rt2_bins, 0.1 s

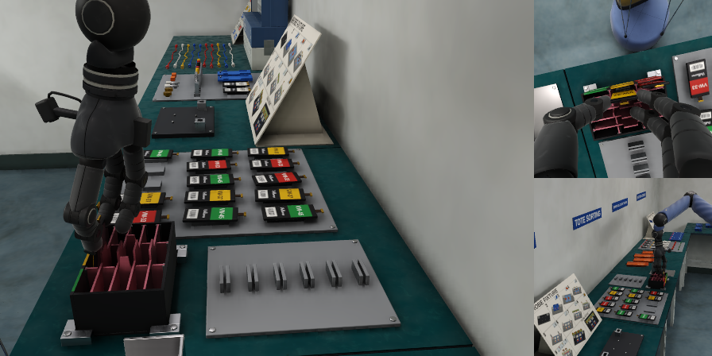R 497 -381 101, -15 7 -99, 44 90 -1, 35, tips 0 -30 176, 15 31 179, -15 23 176. Camera 535 -1006 416, 25 89 -39, 96 -27 0

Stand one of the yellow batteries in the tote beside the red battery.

0 128 128 126 126 127 128 221 128 128 128 128 128 128 128 128 128
